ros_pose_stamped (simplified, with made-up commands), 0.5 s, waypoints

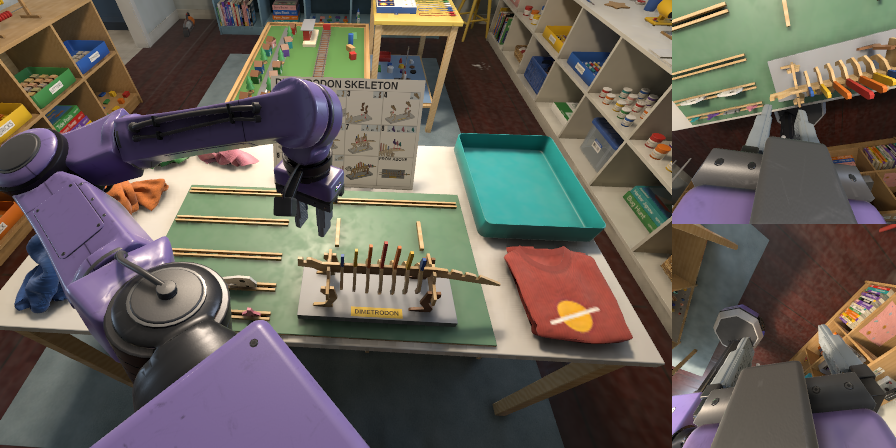R 420 -567 378, 0 0 -100, 0 -100 0, 94. L 317 346 250, 0 1 -100, 35 -94 -1, 35. Base. Head 47 50. Camera 107 58 675, 43 47 -77, 74 -68 0
right_pose: {position: {x: 0.4204, y: -0.5672, z: 0.3781}, orientation: {x: 1.000, y: 0.000, z: -0.002, w: 0.001}}
right_gripper: {position: 0.0940}
left_pose: {position: {x: 0.3167, y: 0.3464, z: 0.2498}, orientation: {x: -0.984, y: -0.177, z: 0.000, w: 0.005}}
left_gripper: {position: 0.0347}
base: {forward: 0.0000, left: 0.0000, turn_left: 0.000}
head: {pan: 0.827, tilt: 0.877}

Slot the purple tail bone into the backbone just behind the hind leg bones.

right_pose: {position: {x: 0.4160, y: -0.5685, z: 0.3790}, orientation: {x: 1.000, y: 0.000, z: 0.000, w: 0.000}}
left_pose: {position: {x: 0.3126, y: 0.3454, z: 0.2519}, orientation: {x: -0.985, y: -0.173, z: 0.000, w: 0.003}}
base: {forward: -0.0891, left: 0.0004, turn_left: 0.003}
head: {pan: 0.826, tilt: 0.877}
